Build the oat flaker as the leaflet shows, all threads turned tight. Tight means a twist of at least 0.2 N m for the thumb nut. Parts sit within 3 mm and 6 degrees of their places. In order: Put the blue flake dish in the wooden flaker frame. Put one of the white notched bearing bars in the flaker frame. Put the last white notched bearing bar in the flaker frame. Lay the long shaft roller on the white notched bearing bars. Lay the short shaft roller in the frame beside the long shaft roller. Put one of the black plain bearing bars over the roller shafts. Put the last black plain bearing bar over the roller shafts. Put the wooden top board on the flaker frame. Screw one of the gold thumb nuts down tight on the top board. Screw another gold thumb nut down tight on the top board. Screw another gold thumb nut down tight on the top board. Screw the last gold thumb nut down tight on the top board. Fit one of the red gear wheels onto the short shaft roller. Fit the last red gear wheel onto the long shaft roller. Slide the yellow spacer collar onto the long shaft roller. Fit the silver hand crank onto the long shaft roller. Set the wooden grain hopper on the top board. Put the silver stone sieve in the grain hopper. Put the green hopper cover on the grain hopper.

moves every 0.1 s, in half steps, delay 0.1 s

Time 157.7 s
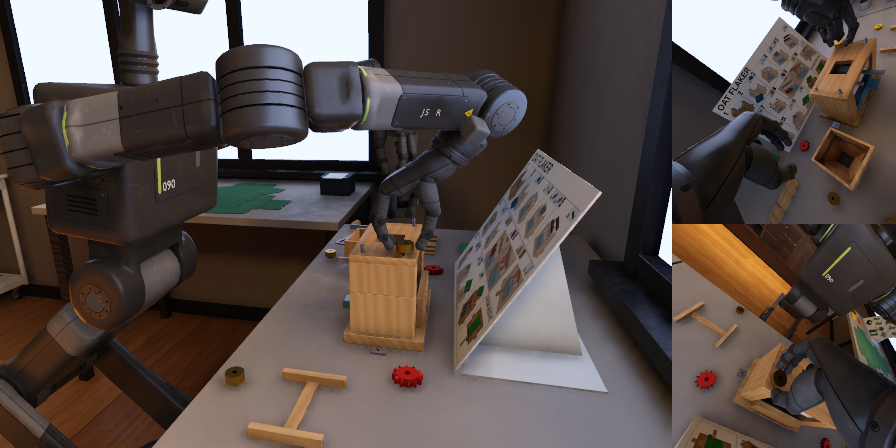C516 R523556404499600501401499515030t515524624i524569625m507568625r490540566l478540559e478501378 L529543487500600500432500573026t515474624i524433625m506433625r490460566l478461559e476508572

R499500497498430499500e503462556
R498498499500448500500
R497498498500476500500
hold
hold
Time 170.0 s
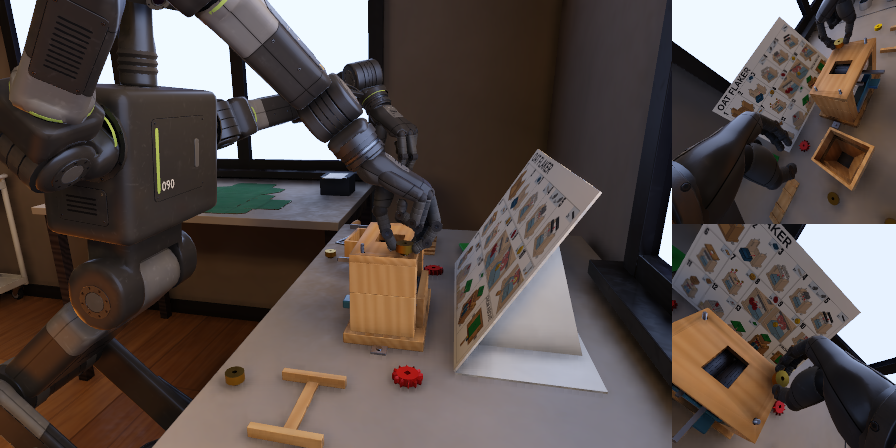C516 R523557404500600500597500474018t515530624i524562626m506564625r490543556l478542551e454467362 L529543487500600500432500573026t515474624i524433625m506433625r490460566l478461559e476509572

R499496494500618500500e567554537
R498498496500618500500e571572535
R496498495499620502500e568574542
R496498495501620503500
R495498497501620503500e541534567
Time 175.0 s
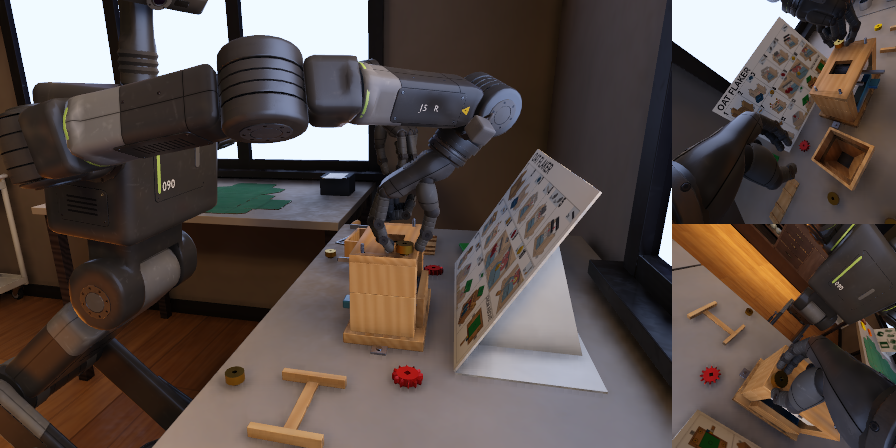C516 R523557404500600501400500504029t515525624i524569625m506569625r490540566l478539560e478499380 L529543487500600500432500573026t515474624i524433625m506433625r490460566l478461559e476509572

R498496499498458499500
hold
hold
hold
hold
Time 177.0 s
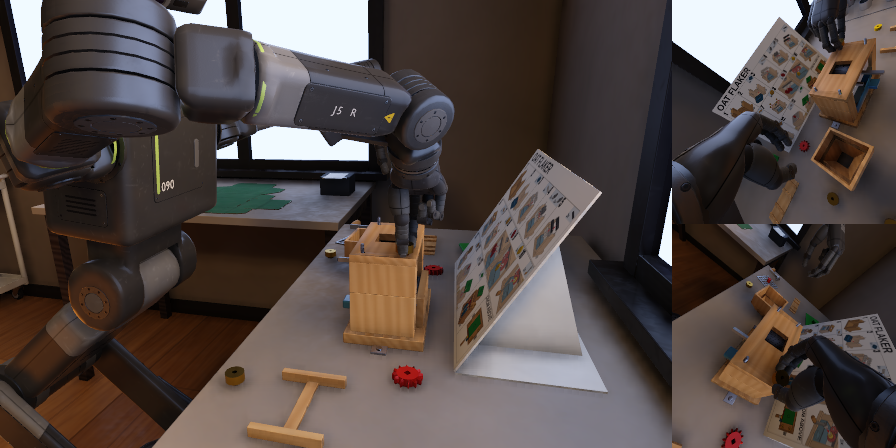C516 R523557404499600500543501590019t516530624i524563625m507564626r490540559l479540553e451492339 L529543487500600500432500573026t515474624i524433625m506433625r490460566l478461559e476509572

R498496499499580497500t500513496i499494498m499493497r500501498
R500498500501574498500t500514496m499492497e487384571
R500498500500570500500t500510498i499496499m500495498r499501499l500501499
R499496497500562500500t500511497i499496499m500495498e498406598
R498496496500552500500r500501499e500450563
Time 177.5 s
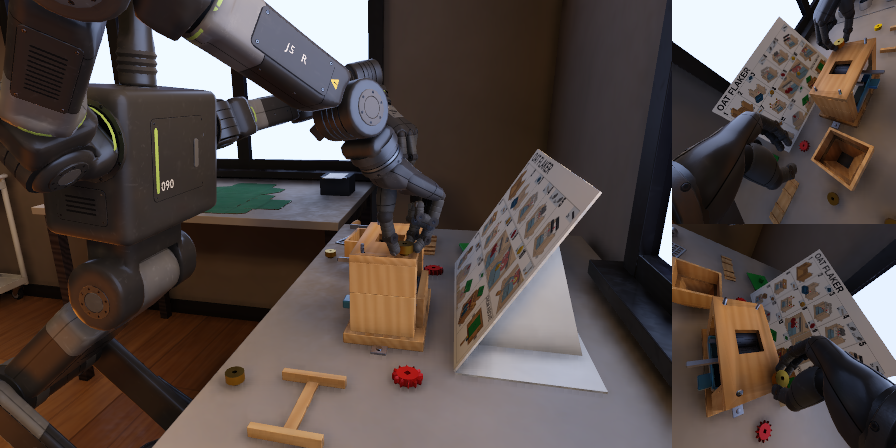C516 R523557404500600500590501544019t516530624i524563625m506564625r490541557l478541551e448465357 L529543487500600500432500573026t515474624i524433625m506433625r490460566l478461559e476509572

R498498496501546498500r500502499e502476536
R499496497501544498500e506488523
R499496497500546500500m500494498e509502511
R499498497500556500500t500514496i499494498m500492497e518518498
R499498497500582500500t500516495i499493498e535536495
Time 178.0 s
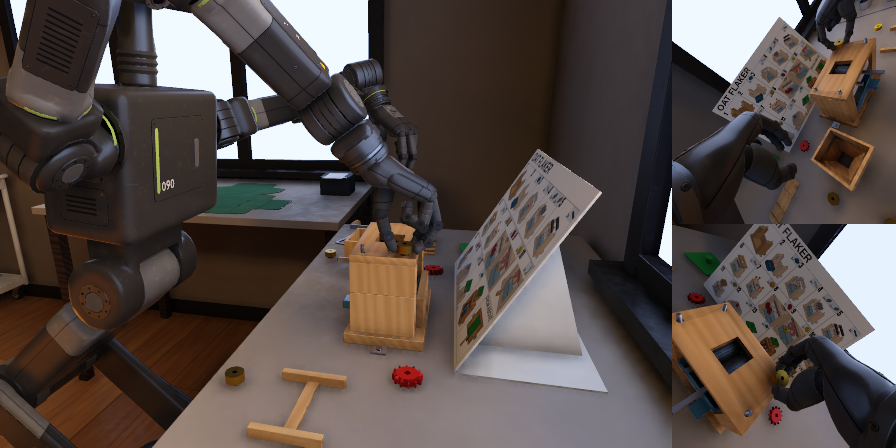C516 R523557404500600500600500504019t516530624i524564625m506564625r490543556l478542551e449463362 L529543487500600500432500573026t515474624i524433625m506433625r490460566l478461559e476509572

R499498497500608500500t500515496e556556500
R499498497500620500500i499494498e567554529
R501496498500624500500t501516495e574562541
R499498497500624500500e575578540
R498498496500624500500
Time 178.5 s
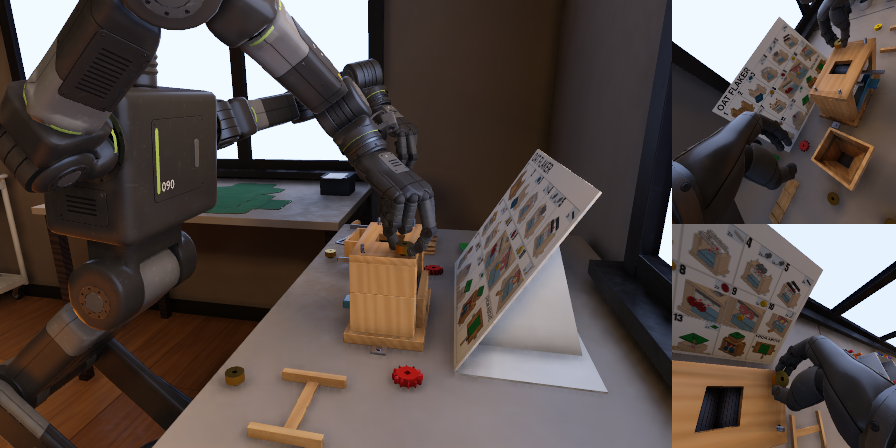C516 R523557404500600500560500420019t514529624i524562625m507564625r490543556l478542551e465478367 L529543487500600500432500573026t515474624i524433625m506433625r490460566l478461559e476509572

R497498498499626502500
R497498498501626503500e544536574
R497498498502622501500
R497498498502614501500
R497498498502588501500t505517495
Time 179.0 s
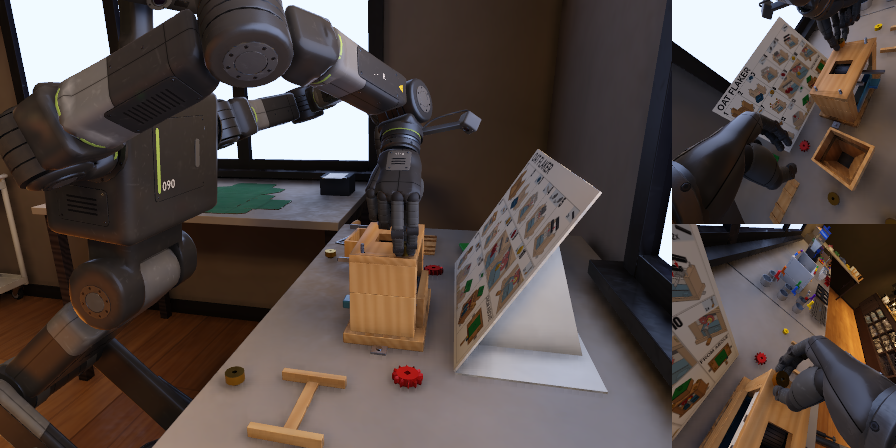C516 R523557404501600500457500410019t513530624i524562625m507564625r490543556l478542551e476490381 L529543487500600500432500573026t515474624i524433625m506433625r490460566l478461559e476509572

R496498499502562501500e512516525
R496498499502542501500e504492532
R498496499502524501500
hold
hold
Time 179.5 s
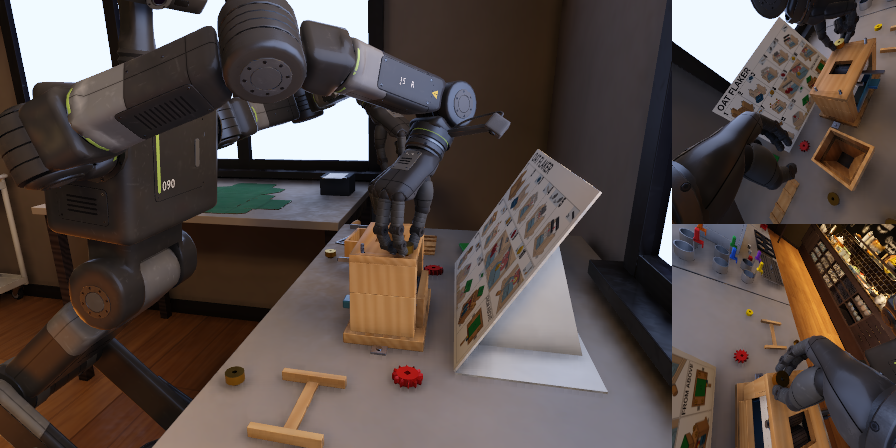C516 R523557404500600500423499436019t515530624i524563625m507565626r490543556l478542551e477491386 L529543487500600500432500573026t515474624i524433625m506433625r490460566l478461559e476509572

R497496498501492498500t503513496i499495498m499493497
R497494498501482498500t501505499i500498500m500497499
R497494498500460500500t500499500i500501500m500501500e496496485
R498494499500436500500i500501500m501502500
R497496501500410500500t499499500i500502500m500502500
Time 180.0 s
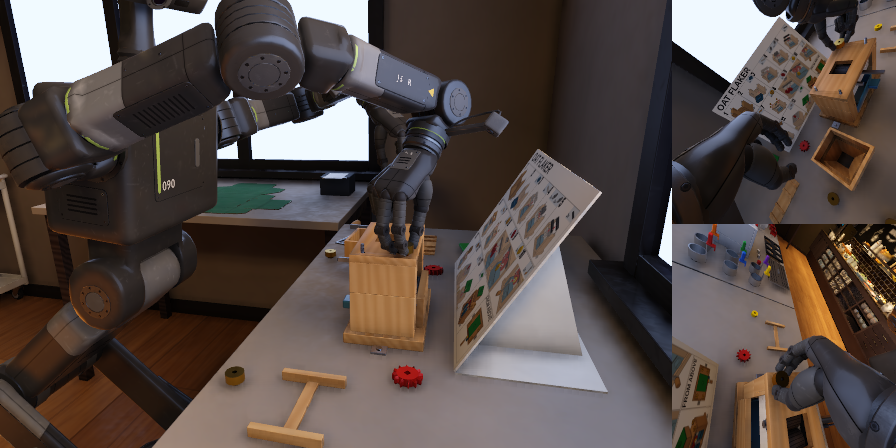C516 R523557403500600500438500422021t515528624i524563625m506565626r490543556l478542551e476489383 L529543487500600500432500573026t515474624i524433625m506433625r490460566l478461559e476508572

R496498499500394500500t499498500i500503500m500503500
R494498501500386500500t499498500i500503500m500503500
R496498499500382500500t499498499
R496498499502384501500
R497498498500382500500t500499500i500501500r500499502l500500502
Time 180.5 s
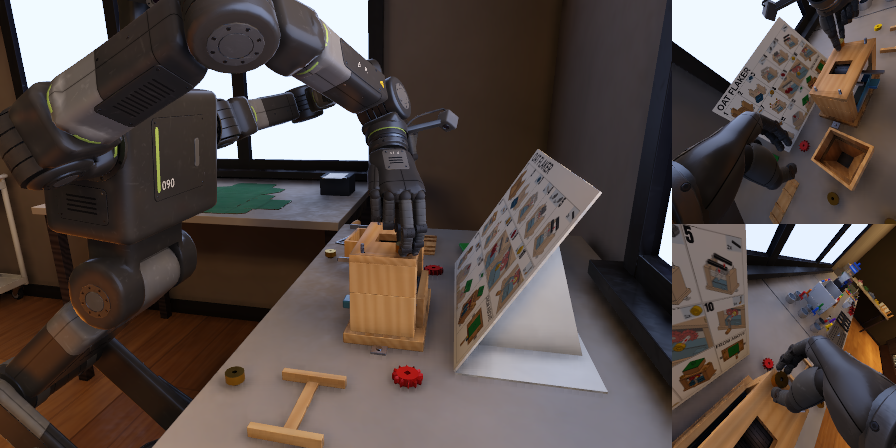C516 R523557404500600500529500404028t515525624i524567625m507569626r490543556l478542551e467481369 L529543487500600500432500573026t515474624i524433625m506433625r490460566l478461559e476508572

R498498499500384500500l500499503e450496414
R498498499500384500500i500502501r500498506
R496498499500384500500r500499504l501498505e440518407
R497498498500386500500l500500503
R497498498501398498500r500500502l500500503e451532430
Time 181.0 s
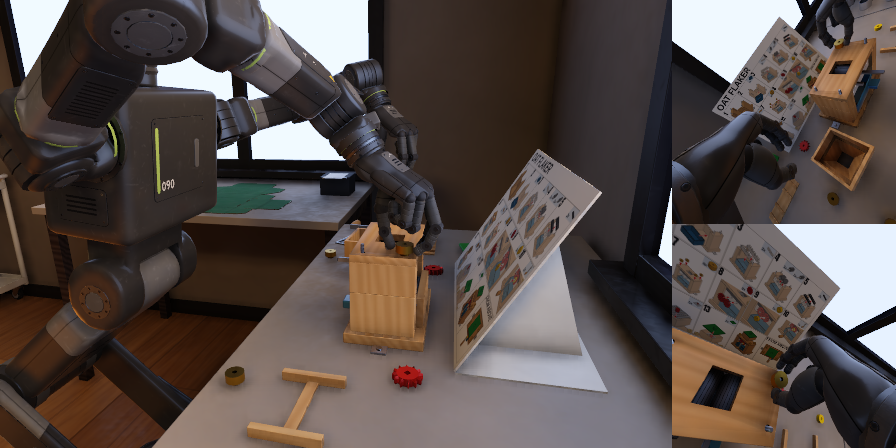C516 R523557404500600500597500477030t514525624i524569626m507569626r490541561l478540556e454483346 L529543487500600500432500573026t515474624i524433625m506433625r490460566l478461559e476509572

R498498496503414499500r500500502l500500502
R499498497502420501500r500500502
R499500497500424500500r500500502
R501500498501426498500r500500502l501500501
R498498499501426498500e506576477 Le499500502
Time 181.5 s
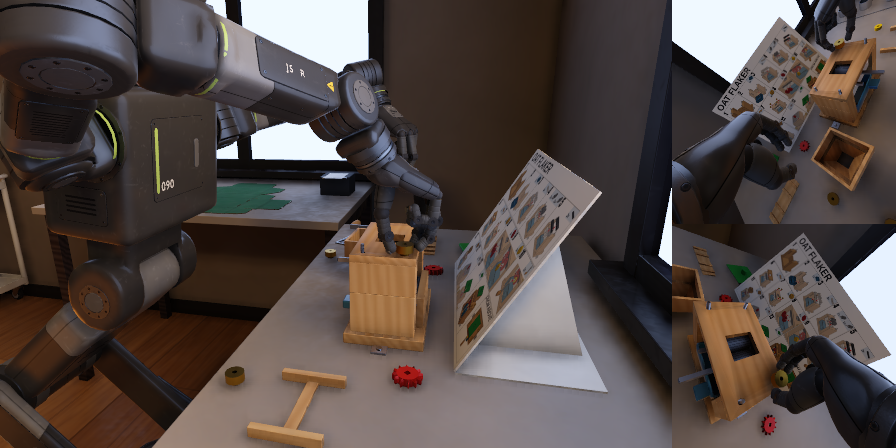C516 R523557404500600500586500550030t514525624i524569626m507569626r490541564l478540558e448493336 L529543487500600500432500573026t515474624i524433625m506433625r490460566l478461559e476509572

R498498499500422500500e517602483
R497502498500414500500r500499501l500499501e532612500
R497502498500412500500e541602518
R498500499500420500500
R498500499501438498500
